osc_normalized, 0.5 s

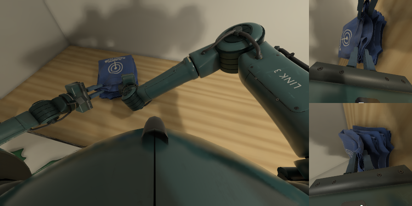R 510 127 85, 85 29 -44, -44 -9 -90, 16. L 464 248 85, 81 -47 -36, -45 -9 -89, 16. Base. Head 0 54. Camera 102 0 479, 58 0 -81, 0 -100 0

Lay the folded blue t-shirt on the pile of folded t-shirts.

[-0.001, 0.000, 0.018, 0.000, 0.000, 0.000, 0.57, 0.003, -0.001, 0.014, 0.000, 0.000, 0.000, 0.57, 0.000, 0.000, 0.000, 0.000, 0.000]
